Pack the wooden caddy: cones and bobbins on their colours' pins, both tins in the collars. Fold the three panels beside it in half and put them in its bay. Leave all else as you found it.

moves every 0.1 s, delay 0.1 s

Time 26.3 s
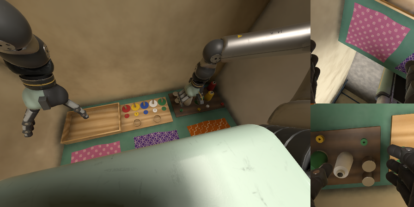C560 R552633332500600499402500479078t500447645i523542646m500542646r477542646e615530313 L417586282477590464582538543126t500576645i523426647m500426647r477426647e392485257 E488560

R499518501t500510500i500488500m500488500r500488500e499517505
R499519501t500510500i500494500m500494500r500494500e498515505
R499520500t500510500i500495500m500495500r500495500e496512505
R499519501501500500500t500511500i500496500m500496500r500496500e498514504
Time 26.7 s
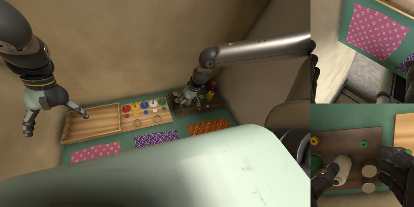C560 R551641332500600499402500479055t500457645i523530647m500530647r477530647e614536316 L417587282477590464582538543126t500576645i523426647m500426647r477426647e392485257 E488560

R499518500t500512500e499516503
R500517501t500504500e500513502
R500517501t500513496i500492498m500492498r500492498
R499515500t500502500i500499500m500499500r500499500
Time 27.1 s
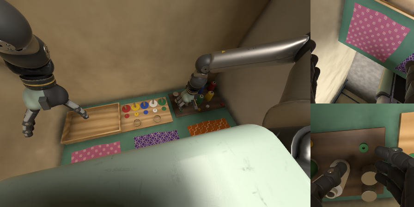C560 R551649333500600500402500479040t500468645i523526646m500526646r477526646e613542317 L417586282477590464582538543126t500576645i523426647m500426647r477426647e392485257 E488560

R499514500t500503500i500499500m500499500r500499500
R499513500t500499501i500503501m500503501r500503501
R500512500t500500501
R500510500
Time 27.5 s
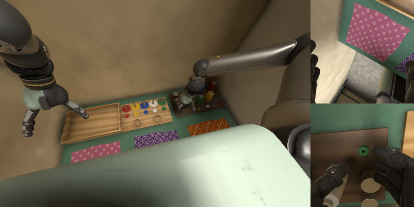C560 R551655333500600500402500479034t500472644i523524646m500524646r477524646e612545319 L417586282477590464582538543126t500576645i523426647m500426647r477426647e392485257 E488560

R500508500
R499507500i500501500m500501500r500501500
R499506500
R500505499
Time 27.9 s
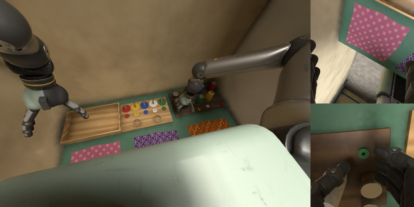C560 R550659334500600500402500479035t500472645i523525647m500525647r477525647e611547319 L417586282477590464582538543126t500576645i523426647m500426647r477426647e392485257 E488560

R500504499
hold
R500501499
hold
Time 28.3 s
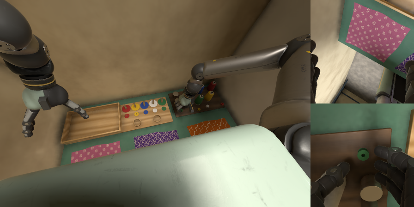C560 R550660334500600500402500479036t500472645i523526647m500526647r477526647e610548320 L417586282477590464582538543126t500576645i523426647m500426647r477426647e392485257 E488560

hold
R500502498t500501500i500499500m500499500r500499500
R500504497
R500505497
R500505498
R500506499
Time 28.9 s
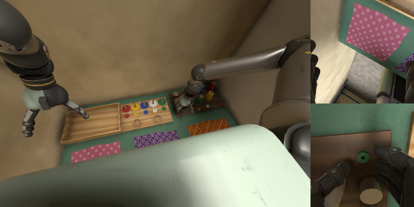C560 R550661333500600500402500479035t500473645i523525647m500525647r477525647e610549320 L417586282477590464582538543126t500576645i523426647m500426647r477426647e392485257 E488560

R500506499
R500506499
R500506499
R500506499
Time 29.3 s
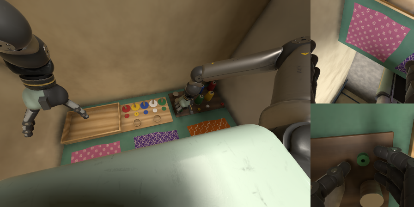C560 R550664333500600500402500479034t500473645i523525647m500525647r477525647e610550320 L417586282477590464582538543126t500576645i523426647m500426647r477426647e392485257 E488560

R500506499
R500506499
R500505499e500507499
R500504500e501509498
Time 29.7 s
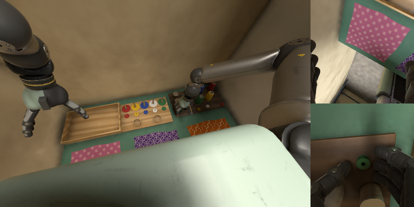C560 R550666333500600500402500479034t500473645i523525647m500525647r477525647e609552320 L417586282477590464582538543126t500576645i523426647m500426647r477426647e392485257 E488560

R500503500e502506498
R500503499501501500500e500501500
Re499501500
R500500499500500500500
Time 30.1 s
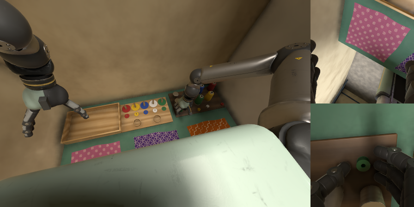C560 R550667333500600500402500479034t500473645i523525646m500525647r477525647e610554320 L417586282477590464582538543126t500576645i523426647m500426647r477426647e392485257 E488560

L500500499
hold
hold
hold
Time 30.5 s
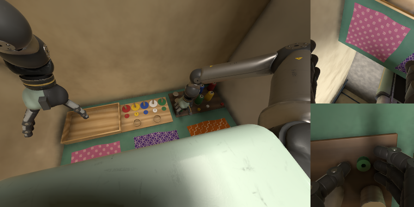C560 R550667333500600500402500479034t500473645i523525646m500525647r477525647e610554320 L417586282477590464582538543126t500576645i523426647m500426647r477426647e392485256 E488560

hold
R500501499
R499501498
R498502497
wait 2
R500502499
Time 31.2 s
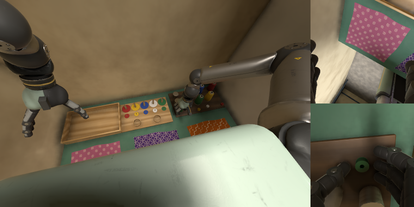C560 R550667333500600500402500479035t500473645i523525646m500525647r477525647e610555320 L417586282477590464582538543126t500576645i523426647m500426647r477426647e392485257 E488560

Rt500502500i500499500m500499500r500499500
Rt500505500i500495500m500495500r500495500
Rt500509500i500492500m500492500r500492500
Rt500506500i500500501m500499500r500499500
Rt500505499i500499500m500498500r500498500
R499501499t500508498i500496499m500496499r500496499
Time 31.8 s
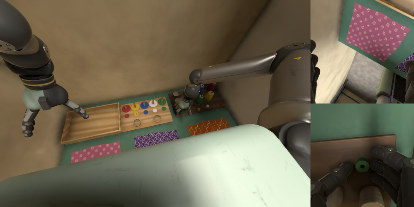C560 R550667333500600500402501479025t500477645i523520647m500520647r477520647e609555320 L417586282477590464582538543126t500576645i523426647m500426647r477426647e392485257 E488560

Rt500509497i500495499m500494499r500494499
R500501499i500495499
Rt500506498i500496499m500496499r500496499
Rm500495499
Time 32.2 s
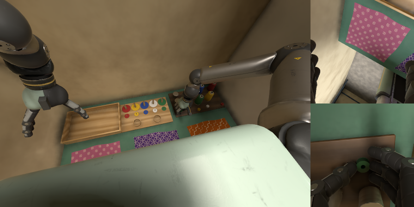C560 R550668333500600500402500479017t500484643i523516646m500518646r477516646e610555320 L417586282477590464582538543126t500576645i523426647m500426647r477426647e393485256 E488560

R500502499m500494499
Rt500504499
Ri500499500
Rm500494498r500499500
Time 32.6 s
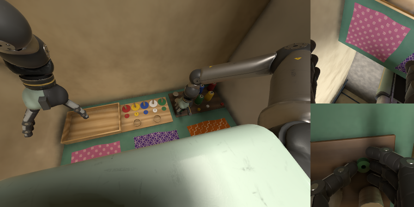C560 R550668333500600500402500479016t500484643i523514645m500518647r477514645e610555320 L417586282477590464582538543126t500576645i523426647m500426647r477426647e393485257 E488560

hold
Ri500499500
hold
R500500499
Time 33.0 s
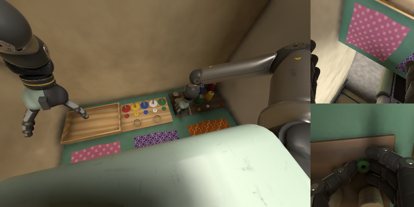C560 R550668333500600500402500479016t500484643i523513645m500518646r477513645e610555320 L417586282477590464582538543126t500576645i523426647m500426647r477426647e393485257 E488560

hold
R500498499
R501494499
R501491499
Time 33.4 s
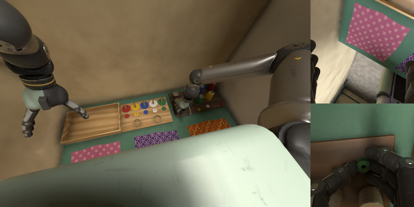C560 R550667332500600500402500479016t500484643i523512645m500518646r477513645e610555320 L417586282477590464582538543126t500576645i523426647m500426647r477426647e392485256 E488560

R500487499
R499484500
R494483500
R488483500
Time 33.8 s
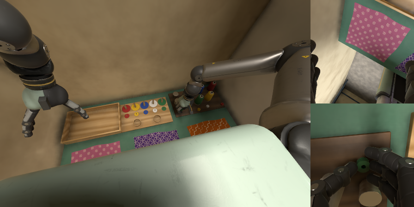C560 R550661333500600500402500480016t500484644i523512645m500518646r477513645e611552319 L417586282477590464582538543126t500576645i523426647m500426647r477426647e392485256 E488560

R482488501
R477495502
R474499503
R474500503e476498515
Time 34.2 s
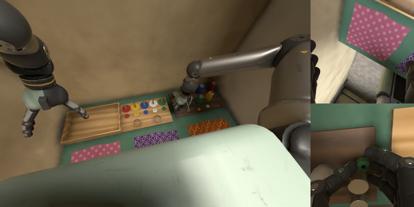C560 R542656334500600500402500480016t500484644i523512645m500518646r477513645e606550323 L417586282477590464582538543126t500576645i523426647m500426647r477426647e392485257 E488560

R475501502e476496514
R475501502500499500500m500493498e477499512
R476501502
R477503502
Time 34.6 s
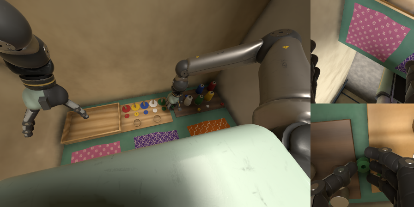C560 R531656335500600500402500479016t500484644i523512645m500518646r477513645e595550329 L417586282477590464582538543126t500576645i523426647m500426647r477426647e393485257 E488560

R479505502
R483507502
R487507501
R491507500
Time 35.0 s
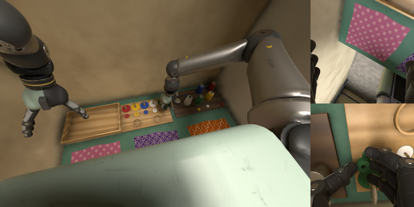C560 R522658336501600500402501479016t500484644i523512645m500518646r477513645e586552332 L417586282477590464582538543126t500576645i523426647m500426647r477426647e393485256 E488560

R494505500
R496503500
hold
hold
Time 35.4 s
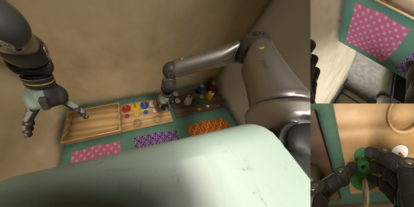C560 R519660337500600500402500479016t500484644i523512645m500518646r477513645e583553333 L417586282477590464582538543126t500576645i523426647m500426647r477426647e393485256 E488560

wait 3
R501502500
R501503500
R501504500
R501504500
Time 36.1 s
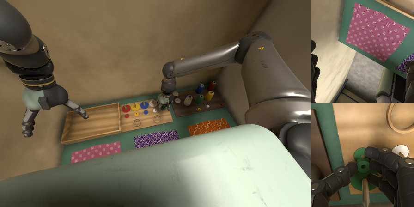C560 R519660337500600500402500479016t500484644i523512645m500518646r477513645e583554333 L417586282477590464582538543126t500576645i523426647m500426647r477426647e393485256 E488560

R500504499
R500504499
R500504499
R500504499
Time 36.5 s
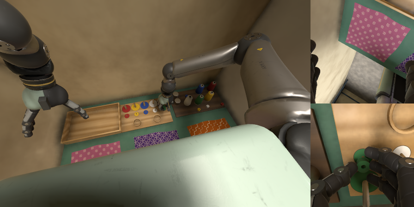C560 R519662337500600500402500479016t500484644i523512645m500518646r477513645e583554333 L417586282477590464582538543126t500576645i523426647m500426647r477426647e393485256 E488560

R500503499
R501503499
R501503499
R500504500
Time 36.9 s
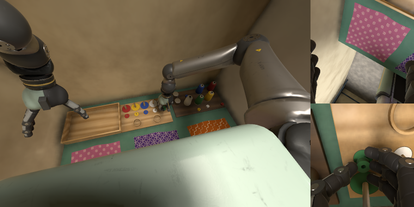C560 R519663337500600500402500479016t500484644i523512645m500518646r477513645e582555333 L417586282477590464582538543126t500576645i523426647m500426647r477426647e393485256 E488560

R500504500t500504499m500492497
R500504499
R500504499
R500504499m500492498
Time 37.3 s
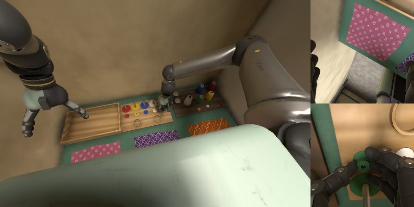C560 R519665337500600500402500479016t500484644i523512645m500517646r477513645e582556333 L417586282477590464582538543126t500576645i523426647m500426647r477426647e393485256 E488560

R501504499
R501503499
R500503499
R500503499
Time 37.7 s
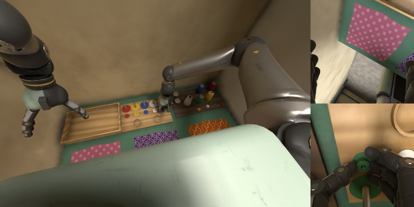C560 R519666337500600500402500479016t500484644i523512645m500517646r477513645e582557333 L417586282477590464582538543126t500576645i523426647m500426647r477426647e393485256 E488560

hold
R501502499
hold
hold
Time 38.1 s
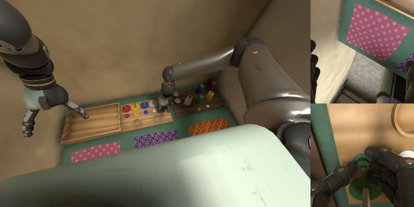C560 R519667337500600500402500479016t500484644i523512645m500517646r477513645e582557333 L417586282477590464582538543126t500576645i523426647m500426647r477426647e393485256 E488560

R500501499
hold
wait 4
Rt500502500m500496499
Rt500501500m500499500
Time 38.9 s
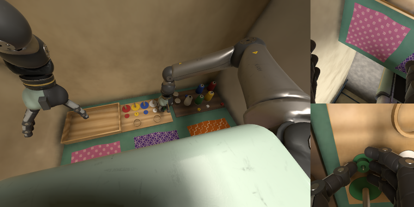C560 R519667337500600500402500479016t500484644i523512645m500517646r477513645e582557333 L417586282477590464582538543126t500576645i523426647m500426647r477426647e393485256 E488560

Rt500499500i500501500m500501500r500501500
Rm500501500
Rt500499500i500502500m500501500r500502500
Rt500499500i500502500m500502500r500502500
Rt500494500i500506500m500506500r500506500
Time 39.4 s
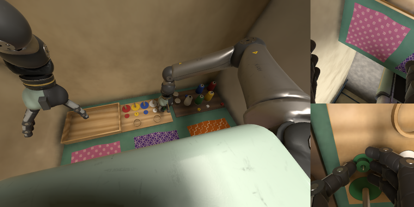C560 R519667337500600500402500479018t500482644i523514645m500518646r477514645e582557333 L417586282477590464582538543126t500576645i523426647m500426647r477426647e393485256 E488560

Rt500492500i500507501m500507500r500507501
Rt500491500i500507501m500506500r500507501
Rt500493500m500505500
R501499500t500495501
